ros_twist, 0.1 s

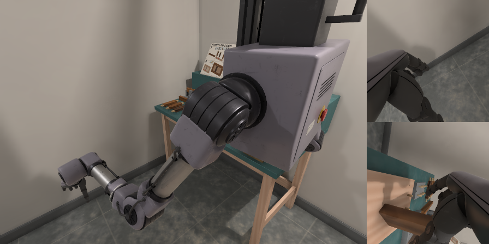R 441 -436 125, 43 -70 -57, 85 52 0, 62, tips 15 -6 124, 25 98 126, 5 44 74, -11 40 66, -27 38 60. L 592 425 29, 0 0 -100, -100 0 0, 96, tips 15 12 123, 26 -105 124, 5 -106 125, -16 -106 122, -40 -102 103. Base. Camera -154 489 669, 65 -60 -47, -70 -72 -4

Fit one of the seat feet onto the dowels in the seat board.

right_twist: {linear: {x: 0.000, y: 0.000, z: 0.000}, angular: {x: 0.00, y: 0.00, z: 0.00}}
right_gripper: {position: 0.064}
right_thumb: {thumb_x: -0.001, thumb_y: -0.021, thumb_z: 0.000}
right_index: {index_x: 0.000, index_y: 0.025, index_z: 0.000}
right_middle: {middle_x: 0.000, middle_y: 0.035, middle_z: 0.139}
right_ring: {ring_x: 0.005, ring_y: -0.015, ring_z: 0.094}
right_little: {little_x: 0.008, little_y: -0.019, little_z: 0.056}
left_twist: {linear: {x: 0.000, y: 0.000, z: 0.000}, angular: {x: 0.00, y: 0.00, z: 0.00}}
left_gripper: {position: 0.096}
left_thumb: {thumb_x: 0.000, thumb_y: 0.000, thumb_z: 0.000}
left_index: {index_x: 0.000, index_y: 0.000, index_z: 0.000}
left_middle: {middle_x: 0.000, middle_y: 0.000, middle_z: 0.000}
left_ring: {ring_x: 0.000, ring_y: 0.000, ring_z: 0.000}
left_little: {little_x: 0.000, little_y: 0.000, little_z: 0.000}
cmd_vel: {linear: {x: 0.000, y: 0.000}, angular: {z: 0.00}}
